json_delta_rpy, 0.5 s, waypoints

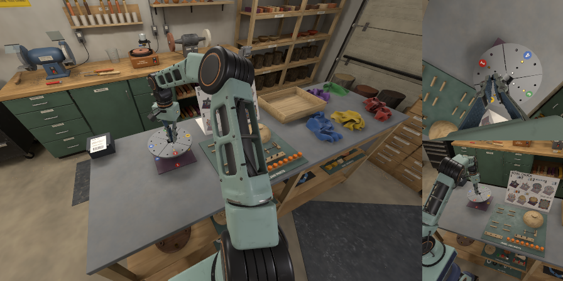R 619 7 174, 0 -1 -100, 65 76 -1, 8. Base. Camera -5 100 716, 66 -31 -68, -43 -90 0

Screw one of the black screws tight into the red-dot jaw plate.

{"arm": {"position": {"x": 3.7, "y": 7.9, "z": 0.9}, "rotation": {"roll": 0.4, "pitch": -0.2, "yaw": 3.5}, "grip": 0.00}}
